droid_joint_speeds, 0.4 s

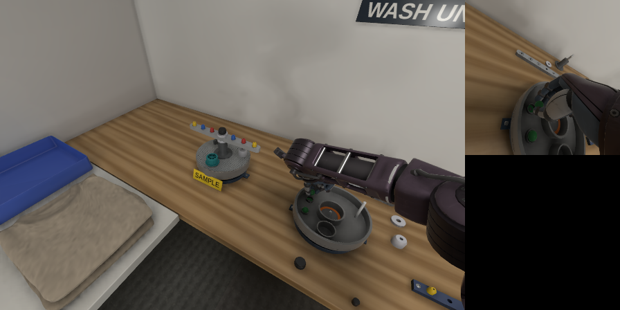R joints 96 -2 -113 69 -113 79 -72, 588 60 82, 0 0 -100, 87 -50 0, 9, tips 12 29 105, 21 49 105, 5 52 105, -8 35 47, -18 35 43. Torso joints 611. Base. Camera 125 45 543, 66 40 -63, 52 -85 0

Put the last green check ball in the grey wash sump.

[-0.08, 0.01, 0.07, -0.02, -0.10, 0.04, -0.01, 1.00, 0.000, 0.000, 0.000, 0.000, 0.000, 0.000, 0.000, 0.000, 0.000, 0.000, 0.000, 0.000, 0.000, 0.000, 0.000, 0.002, 0.000, 0.000, 0.000]
